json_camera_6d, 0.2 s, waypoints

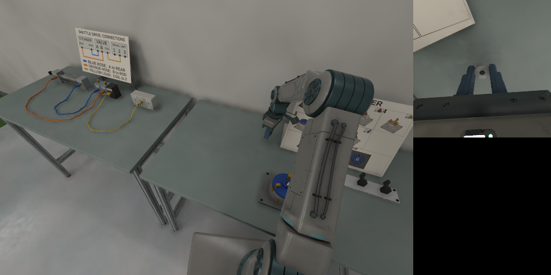R 301 -15 872, 0 68 73, -66 55 -51, 24. Base. Camera 674, 0 -68 -73
{"arm": {"position": [0.301, -0.015, 0.872], "rotation": [0.751, 0.481, -0.452, -0.660, 0.548, -0.514], "gripper": 0.024}, "base": [0.000, 0.000, 0.000]}

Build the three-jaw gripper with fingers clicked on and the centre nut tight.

{"arm": {"position": [0.300, 0.026, 0.726], "rotation": [0.996, 0.061, -0.065, -0.089, 0.724, -0.684], "gripper": 0.014}, "base": [0.000, 0.000, 0.001]}
